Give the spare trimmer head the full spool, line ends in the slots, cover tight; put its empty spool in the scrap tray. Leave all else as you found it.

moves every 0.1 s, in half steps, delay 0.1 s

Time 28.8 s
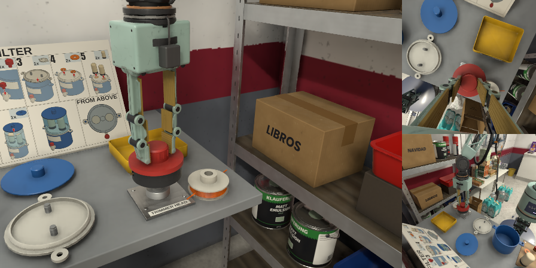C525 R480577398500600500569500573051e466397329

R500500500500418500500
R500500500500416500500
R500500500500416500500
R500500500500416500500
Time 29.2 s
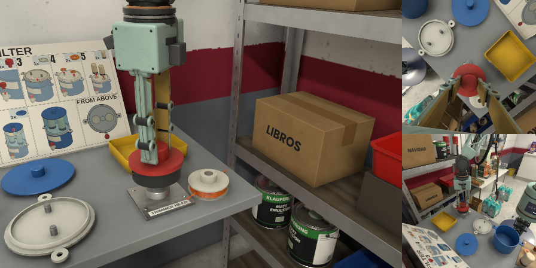C525 R480576398500600500517500599051e466397329

R498500499500416500500
R498500499500416500500
R498500499500416500500
R499500497500416500500
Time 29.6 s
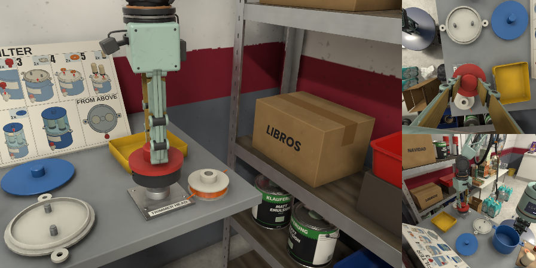C525 R480576398500600500457500590051e466397329

R499500497500416500500
R499500497500416500500
R499500497499416502500
R499500497499416502500
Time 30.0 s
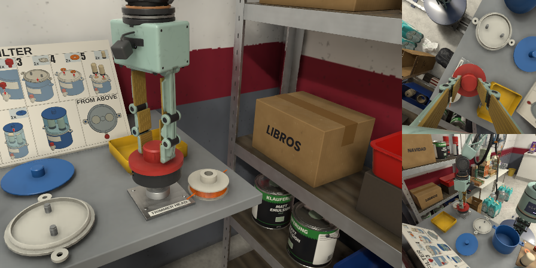C525 R480576398500600500413500549051e466397329

R502500496500416500500
R502500496500416500500
R502500496500418500500
R502500496498418499500
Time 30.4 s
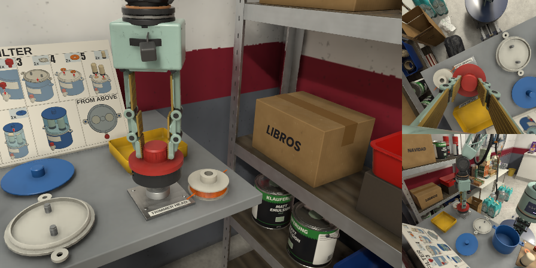C525 R479576398500600501400500497051e466397329

R502500496498416499500
R502500496498416499500
R504500497498416499500
R504502497498416499500
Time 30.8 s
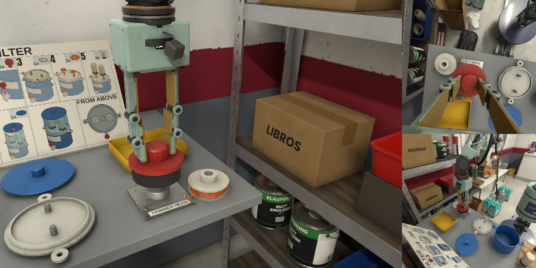C525 R479576398500600501424500435051e466397329

R504502497498416499500
R504502497498416499500
R504502497498416499500
R504502497499416497500
